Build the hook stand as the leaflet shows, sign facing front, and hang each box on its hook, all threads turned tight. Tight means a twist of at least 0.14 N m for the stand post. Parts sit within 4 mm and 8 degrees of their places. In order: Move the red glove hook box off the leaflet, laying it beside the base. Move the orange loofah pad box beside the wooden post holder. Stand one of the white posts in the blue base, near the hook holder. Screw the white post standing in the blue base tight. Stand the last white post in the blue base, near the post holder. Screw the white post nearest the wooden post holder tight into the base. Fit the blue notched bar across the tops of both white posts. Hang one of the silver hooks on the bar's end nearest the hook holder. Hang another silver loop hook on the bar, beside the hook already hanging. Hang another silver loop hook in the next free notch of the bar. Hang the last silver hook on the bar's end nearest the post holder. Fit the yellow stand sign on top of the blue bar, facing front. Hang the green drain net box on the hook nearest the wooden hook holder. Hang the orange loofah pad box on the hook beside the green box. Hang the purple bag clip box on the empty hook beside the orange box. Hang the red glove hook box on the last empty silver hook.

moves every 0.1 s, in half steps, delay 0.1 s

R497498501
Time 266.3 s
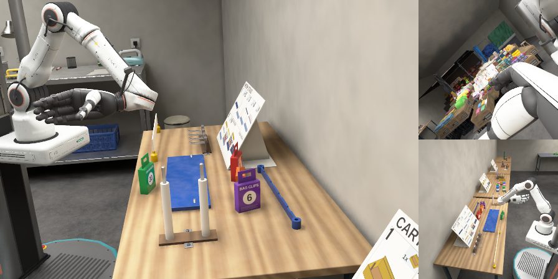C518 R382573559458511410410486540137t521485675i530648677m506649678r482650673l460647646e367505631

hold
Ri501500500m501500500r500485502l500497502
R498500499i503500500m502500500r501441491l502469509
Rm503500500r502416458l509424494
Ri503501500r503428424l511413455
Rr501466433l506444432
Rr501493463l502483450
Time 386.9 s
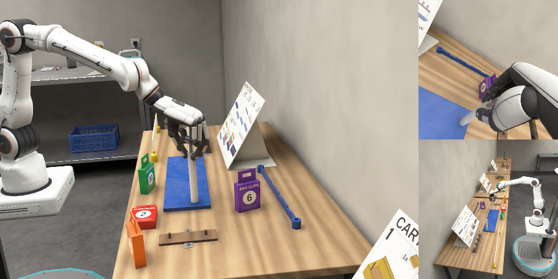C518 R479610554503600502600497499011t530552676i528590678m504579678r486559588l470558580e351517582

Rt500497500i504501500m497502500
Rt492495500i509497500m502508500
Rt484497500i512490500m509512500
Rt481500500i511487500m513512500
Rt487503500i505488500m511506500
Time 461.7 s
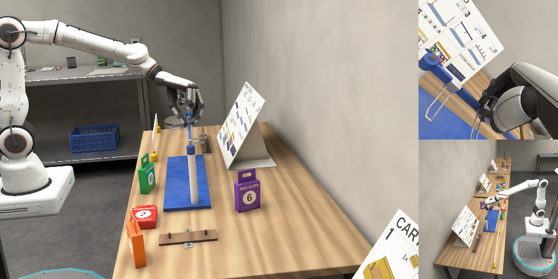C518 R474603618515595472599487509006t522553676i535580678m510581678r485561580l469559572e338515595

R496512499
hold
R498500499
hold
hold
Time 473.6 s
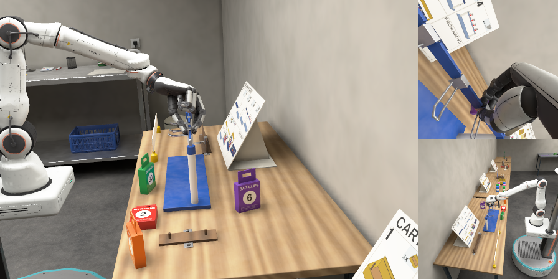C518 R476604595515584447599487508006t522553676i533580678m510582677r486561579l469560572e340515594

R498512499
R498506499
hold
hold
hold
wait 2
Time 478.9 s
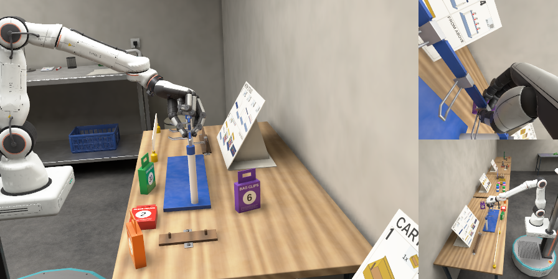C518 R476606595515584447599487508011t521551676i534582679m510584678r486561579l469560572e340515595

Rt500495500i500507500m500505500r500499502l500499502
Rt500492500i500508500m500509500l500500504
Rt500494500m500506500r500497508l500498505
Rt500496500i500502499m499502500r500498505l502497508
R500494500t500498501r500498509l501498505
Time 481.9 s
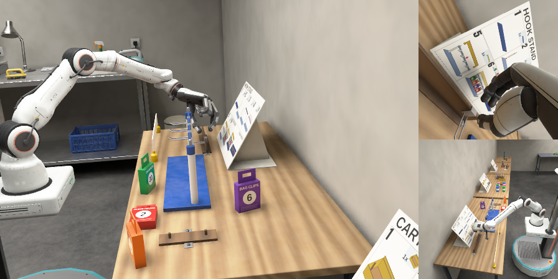C518 R485632688517583447599486509027t521542677i533590678m509590678r486557594l469555584e375546641

hold
hold
hold
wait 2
R499496496
hold
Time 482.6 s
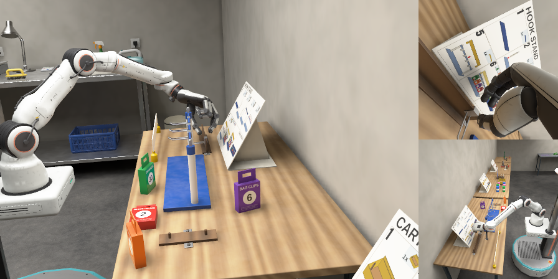C518 R485633688517584448599486510027t521542677i533590678m509590678r486557594l469555584e375547641

hold
hold
R497520497
R497540495497500501500
R497544495
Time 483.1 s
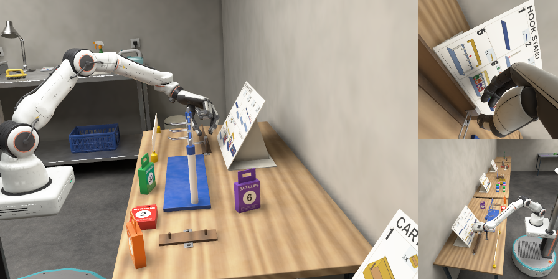C518 R484637687516583447599487510027t521542677i533590678m509590678r486557594l469555584e376548642

R499528497
R496516499
R498504499
hold
Rt501500499
Rt501504499i500499500m500498500
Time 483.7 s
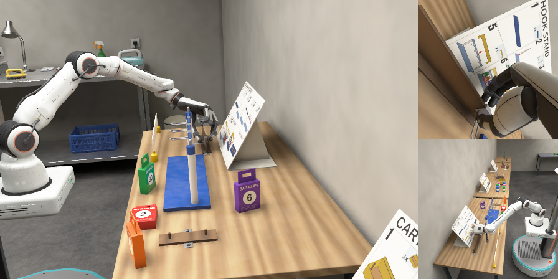C518 R484641687516583447599487510026t521543677i533590678m509590678r486557594l469555584e377550643

Rt501506500i500497501m500495500
Rt500504500
Rt500503500i500496500m500495500
Rt500504500i500494500m500495500
Ri500494500m500495500
Rt500504500i500494500m500499500
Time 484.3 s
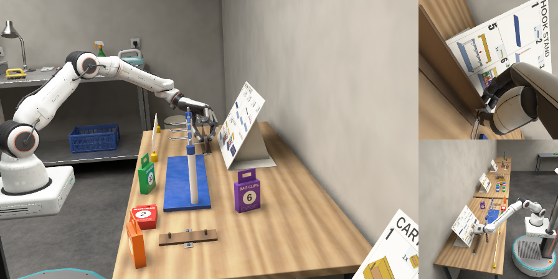C518 R485641687516583447599487510013t522549677i534584678m509583678r486557594l469555584e377550643

Rt500499500i500494500
Rt500500499i500498499m500499499
Rt501514496i499493497m500492497r500500498l501500499
Rt503528490i497487494m499485494r500500496l501501496
Rt504537484i496481492m499481491r500500496
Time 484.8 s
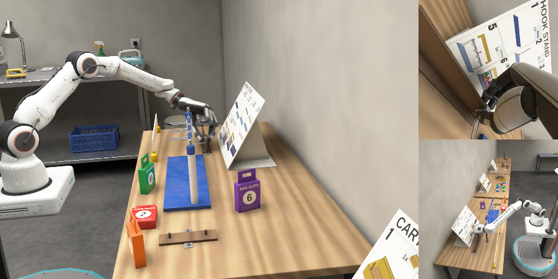C518 R485641687516583447599487510008t522551676i534580678m509582678r486557593l470556584e377550643

R497494497t504536485r500500496l501501496
R499482497r500500496l501501497
R498468499r500500496l501501497
R498458499r500501496l500501497
R497454497r500501496l500501497
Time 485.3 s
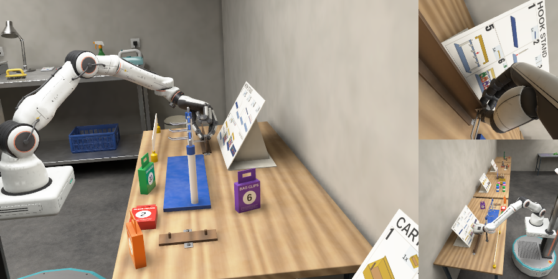C518 R485638687516583447599487510006t522553676i534579678m510581678r486557587l470557578e376548642

R498436493
R499414491500502500500r499501496l500501497
R499396483
R496392473501502503500
R496394463r500502498l500501498
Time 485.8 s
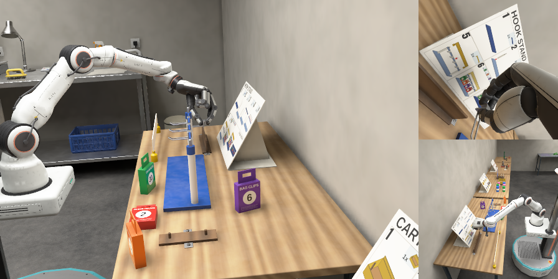C518 R484616685516583447599487509006t522553676i534579678m510581678r486558581l469559573e372540637

R496396454501502503500
R496404444503504503500
R494412430503504505500
R493424415
R492440404501502503500
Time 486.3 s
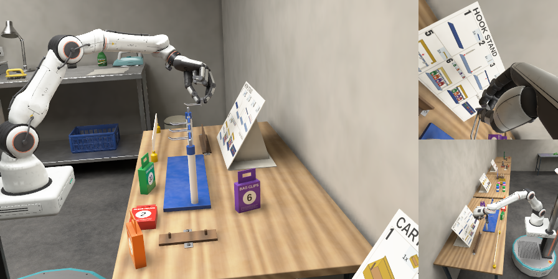C518 R484593673512585449599490507006t522553676i534579678m510581678r486560580l469560572e367532628

R491464396
R490484391
R491500389499502502500
R489504389
R490508387
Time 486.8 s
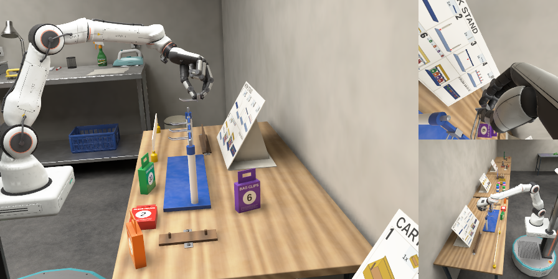C518 R482585646511586449599491506006t522553676i534579678m510581678r486560580l469560572e358522612

R489508389498500499500
R489510389
R489510391497498497500
R489510391i496482493m497481491r499501499
R487510390497498497500
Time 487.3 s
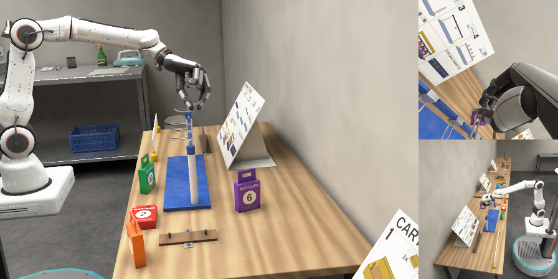C518 R480589613512585448599490507006t522553676i534579678m510581678r486560580l469560572e345516598

R487512388
R489512391496498499500
R490512391
R489512397
R490510410498500499500
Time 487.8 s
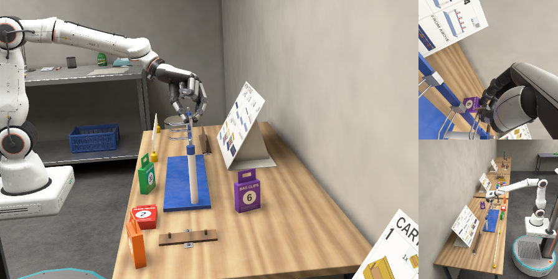C518 R478592583514584447599490509006t522552676i534580678m507580678r485561579l469560572e337514592

R493510432
R496514463
R496516486
R497510497
hold
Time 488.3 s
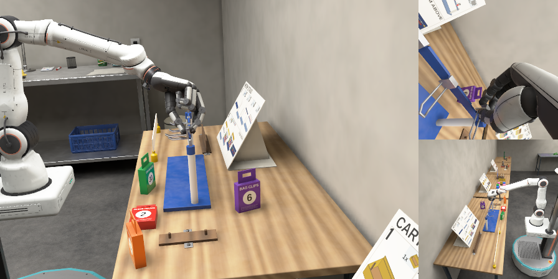C518 R477596571514584447599489509006t522552676i534580678m507580678r485561579l469560572e336514591

hold
R499498502
hold
hold
hold
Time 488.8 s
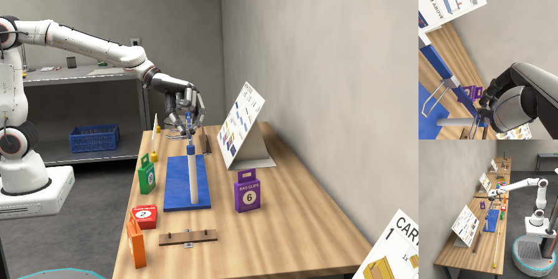C518 R477596571514583447599489509006t522552676i534580678m507580678r485561579l469560572e336514592

R499500502
Rt503536484m501483491
hold
hold
R501502498499498504500
R504508499497494508500
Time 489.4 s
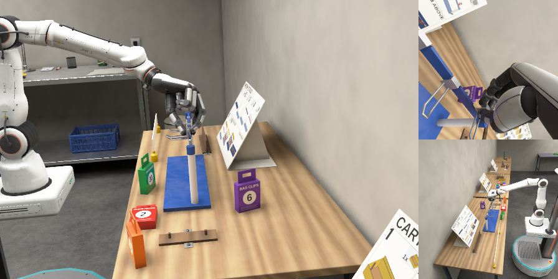C518 R477597571514583447599490509006t522553676i534580678m510580678r485561579l469560572e336514592

R502512501
R500512500
R500510500
R503510499
R502508501
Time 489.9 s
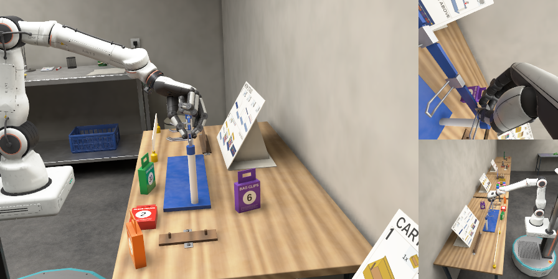C518 R478600571512583446599493512006t522553676i534580678m510580678r485561579l469560572e339515592

R500508500
R498508499
R498512499
R498514499
R498516499
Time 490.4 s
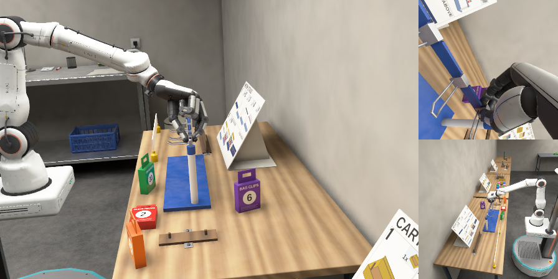C518 R478603571512583446599493512006t522553676i534580678m510580678r485561579l469560572e340515592

R498514499
R498512499
hold
hold
hold
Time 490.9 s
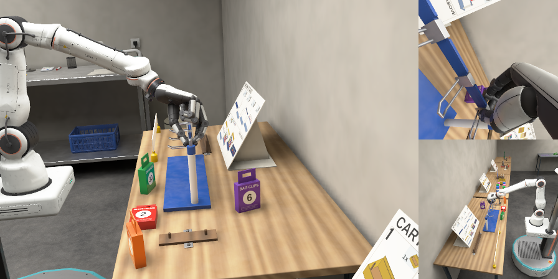C518 R478606571513583446599493512006t522553676i534580678m510580678r485561579l469560572e341515592

hold
hold
R498500499
hold
hold
hold
hold
hold
Ri496483493
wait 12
